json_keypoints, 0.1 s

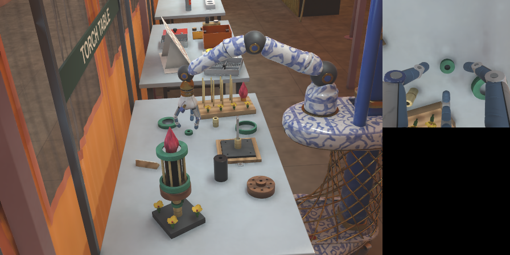R 651 -60 57, 1 -1 -100, 68 -73 1, 78, tips 0 -47 147, 40 23 147, -41 24 147. Base. Camera 618 1648 985, 1 -87 -49, -100 2 -6
{"arm": {"points": [649.6, -58.9, 176.7, 617.3, -24.4, 56.1, 684.2, -95.8, 57.4], "thumb": [0.0, -46.5, 146.9], "index": [40.4, 23.5, 147.0], "middle": [-41.2, 23.7, 146.7]}, "base": [0.0, 0.0, 0.000]}

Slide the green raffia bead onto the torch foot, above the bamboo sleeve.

{"arm": {"points": [652.8, -57.0, 162.8, 623.5, -25.8, 42.2, 684.4, -90.7, 43.5], "thumb": [0.0, -41.5, 146.9], "index": [35.9, 20.4, 147.0], "middle": [-37.8, 22.1, 146.7]}, "base": [0.0, 0.1, 0.000]}
